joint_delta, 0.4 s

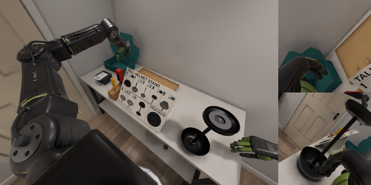R joints 45 42 -39 58 113 -96 -97, 470 -259 129, -8 36 -93, -19 91 37, 35, tips 15 22 125, 24 72 125, 6 72 125, -10 40 66, -21 39 60. L joints 112 75 -103 88 70 -67 13, 529 523 351, -1 31 -95, -100 -3 0, 62, tips 15 -8 125, 24 -85 125, 6 -85 126, -10 -41 66, -21 -39 59. Torso joints 463. Base. Head 37 46. Camera 87 49 673, 55 41 -73, 60 -80 0

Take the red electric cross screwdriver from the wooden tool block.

R475489501552492539532499t500500500i500500500m500500500r500500499l500500499 L469515496464512550456499t500500500i500500500m500500500r500501500l499500500 B500500500
